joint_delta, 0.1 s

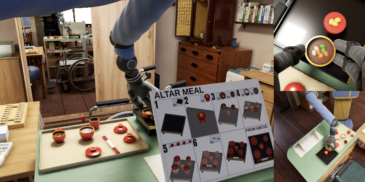R joints 103 28 -124 89 -57 -14 -103, 971 -221 82, 44 -13 -89, -29 -96 0, 50, tips 0 -36 176, 15 36 178, -15 36 178. Torso joints 691. Base. Camera 117 -639 502, 83 46 -33, 48 -87 0

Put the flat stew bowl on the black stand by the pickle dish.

R495500499499504497499485t500507499i500494499m500493499 B500500500
